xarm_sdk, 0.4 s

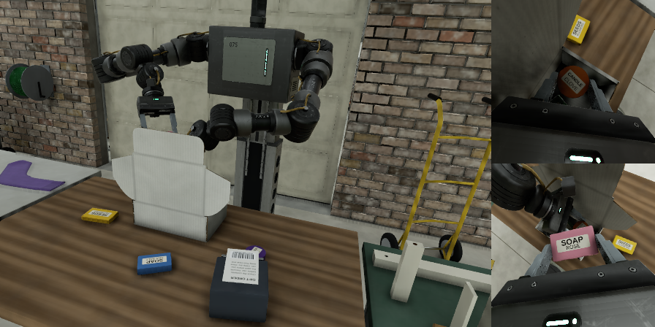R 518 -131 269, 41 49 -77, 77 -64 0, 81. L 588 -76 124, 25 -55 -80, -91 -42 0, 56. Base. Camera 1299 457 531, -88 -33 -35, -37 93 7
right.set_servo_cartesian([517.6, -131.2, 268.5, -180.0, -39.8, 50.0])
right.set_gripper_position(628)
left.set_servo_cartesian([587.7, -76.1, 123.8, -179.9, -37.0, -65.2])
left.set_gripper_position(435)
base.move(0.0, 0.0, 0.0)

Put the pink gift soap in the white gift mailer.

right.set_servo_cartesian([517.5, -131.2, 268.7, -180.0, -39.9, 49.8])
right.set_gripper_position(595)
left.set_servo_cartesian([587.2, -76.1, 85.6, -179.9, -37.0, -65.2])
left.set_gripper_position(402)
base.move(0.1, 0.0, 0.0)
